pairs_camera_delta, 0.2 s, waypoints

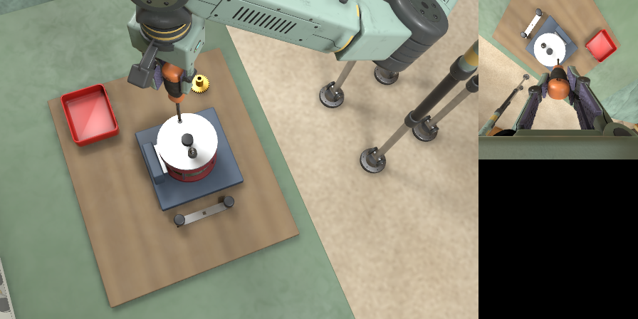R -100 -123 753, -7 31 95, -91 -41 7, 31. Base. Camera 1752, 7 -32 -95

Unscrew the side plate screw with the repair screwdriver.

position x=+1 y=+2 z=+4 rotation rx=+3.5 ry=-17.0 rz=-51.5 grip=-31 | base forward=+0 left=+0 turn_left=+0.0
